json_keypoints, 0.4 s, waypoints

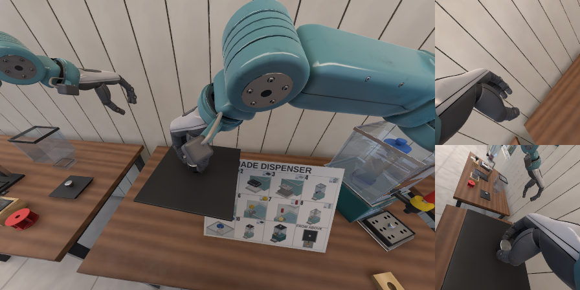R 358 82 381, 0 0 -100, 58 81 0, 23, tips 16 27 124, 22 65 125, 3 66 126. L 552 344 403, 30 -8 -95, -92 24 -31, 35, tips 15 -22 124, 21 -72 125, 4 -72 126. Base. Head 6 40. Camera 156 9 604, 76 9 -65, 11 -99 0
{"right": {"points": [357.3, 81.8, 500.5, 345.1, 64.3, 380.4, 370.4, 99.7, 380.6], "thumb": [15.7, 27.0, 124.1], "index": [21.6, 65.3, 125.2], "middle": [3.2, 65.7, 125.9]}, "left": {"points": [516.3, 353.8, 516.7, 526.9, 350.6, 394.1, 577.3, 337.2, 411.1], "thumb": [15.0, -22.0, 124.3], "index": [21.5, -71.7, 125.3], "middle": [3.6, -72.0, 125.6]}, "base": [0.0, 0.0, 0.000], "head": [0.112, 0.704]}

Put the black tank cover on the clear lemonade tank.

{"right": {"points": [387.6, -65.6, 517.6, 377.9, -76.6, 397.6, 397.1, -55.3, 397.5], "thumb": [17.5, 48.1, 117.8], "index": [20.8, 52.9, 121.3], "middle": [3.8, 56.9, 122.8]}, "left": {"points": [516.3, 353.7, 516.7, 527.0, 350.5, 394.2, 577.1, 337.3, 411.1], "thumb": [15.2, -22.5, 124.3], "index": [21.4, -71.8, 125.3], "middle": [3.6, -71.3, 125.6]}, "base": [0.0, -0.2, 0.000]}
